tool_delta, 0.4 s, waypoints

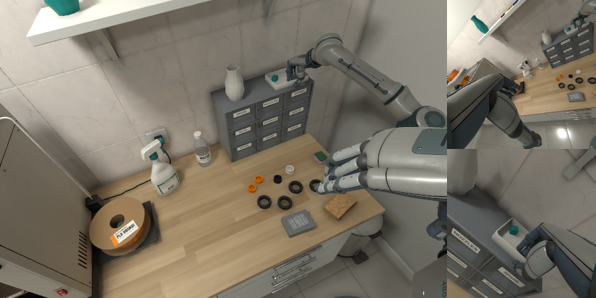R 212 537 834, -6 99 16, -43 -17 89, 20, tips 15 30 122, 21 67 123, 4 64 122, -13 64 119, -27 64 108. L 154 264 146, 0 100 0, 73 0 -69, 93, tips 15 10 122, 21 -103 119, 4 -105 123, -13 -106 119, -28 -102 98. Camera 861, -9 73 68, 99 12 0

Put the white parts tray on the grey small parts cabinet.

R500499484500500500509t500495501i500504500m500506500r500507500l500509500
